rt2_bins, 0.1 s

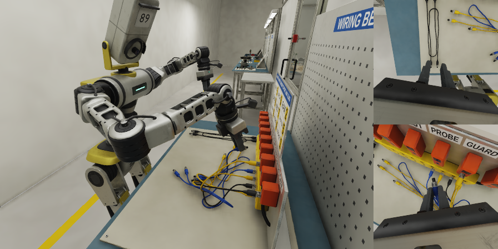R 540 -109 193, 35 26 -90, 59 -80 0, 13. L 331 340 261, 19 -4 -98, -21 -98 0, 24. Base. Camera 553 -764 530, -27 88 -38, 95 30 0

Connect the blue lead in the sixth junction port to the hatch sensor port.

0 129 107 128 128 128 100 254 128 128 128 128 128 128 199 128 128 128
